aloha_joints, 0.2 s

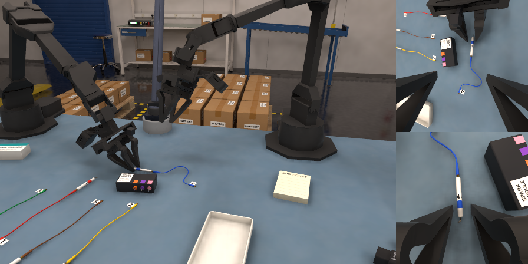R joints 62 28 97 17 29 148, 286 15 812, 9 47 -88, 99 -16 2, 24. L joints 65 -2 111 -15 48 153, 269 113 946, 33 -27 -90, -92 11 -37, 66. Camera 978 302 1224, -91 -15 -40, -16 99 0
[1.134, -0.031, 1.939, -0.255, 0.844, 2.675, 1.00, 1.082, 0.496, 1.685, 0.290, 0.499, 2.581, 0.36]

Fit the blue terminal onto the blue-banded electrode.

[1.134, -0.031, 1.939, -0.255, 0.844, 2.675, 1.00, 1.085, 0.458, 1.674, 0.266, 0.560, 2.611, 0.36]
